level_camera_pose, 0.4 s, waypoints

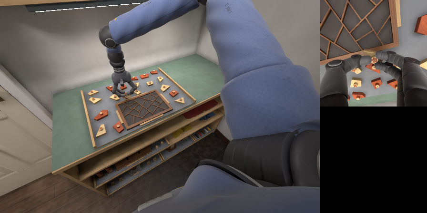R -224 536 616, -1 100 1, -98 0 -21, 7, tips 0 -17 159, 15 13 160, -15 13 160. Base. Camera 1434, 0 73 69, 100 0 0
R444634404499600501402500479007t500500500i500500500m500500500 B500500500

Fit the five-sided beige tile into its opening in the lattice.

R471634412500600501402500521004t500502500i500498499m500498499
